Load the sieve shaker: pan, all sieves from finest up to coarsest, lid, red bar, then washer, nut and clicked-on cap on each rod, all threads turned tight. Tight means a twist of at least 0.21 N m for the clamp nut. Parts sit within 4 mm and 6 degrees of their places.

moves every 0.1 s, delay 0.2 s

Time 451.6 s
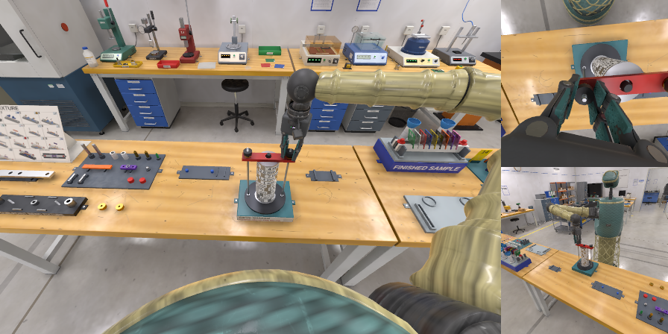C545 R536614383499600500418499557027e647545337 E485546

R500500500499552499500
R500500500499551499500e500496500
R500500500499551499500
R500500500499552499500
R500500500499552499500e499495500
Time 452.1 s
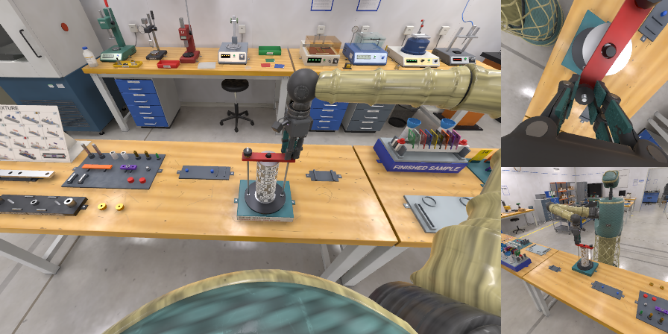C545 R537614383499600500499500600027e647543336 E485546

R500500500499552499500
R500500500499551499500e499498501
R500500499499551500500
R500500499499552500500
R500500499499552500500e497494500
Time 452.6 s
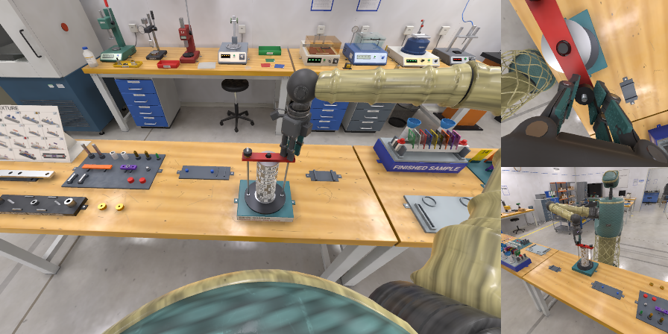C545 R537614383500600501581500559027e646541336 E485546

R500500499499552500500
R500500500499551500500e498496500
R500500500499551500500
R500500500499552500500e498496500
R500500500499552500500
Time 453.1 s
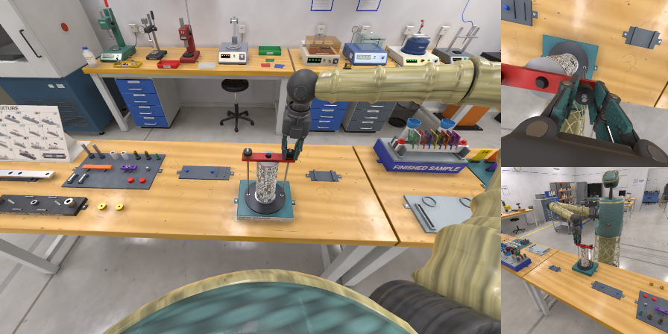C545 R537614383500600501595500468027e646538336 E485546

R500500500499551500500e499495499
R500500500499551500500
R500500500499551500500e497495500
R500500500499543500500
R500500500499522500500
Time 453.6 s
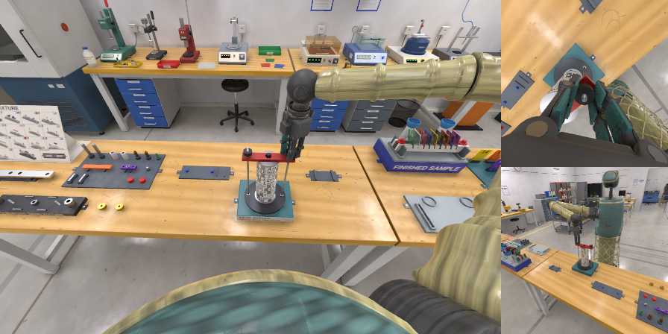C545 R537614383500600501528501404027e645535335 E485546

R500500500499506500500
hold
hold
R500500500499500500515
hold
hold
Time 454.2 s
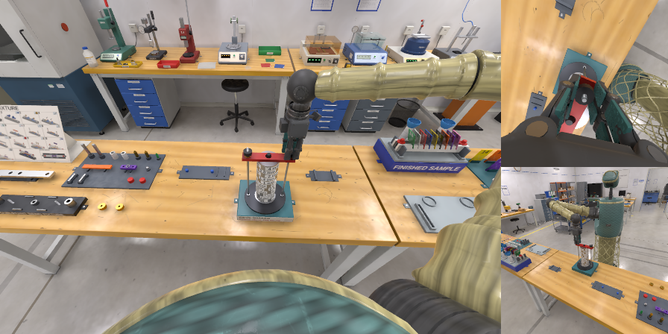C545 R537614383500600501508501400029e645534335 E485546

hold
R499499499500490500500
R499499499500470500500e501505501
R499500500500455500500
R500500500500449500500e501508502
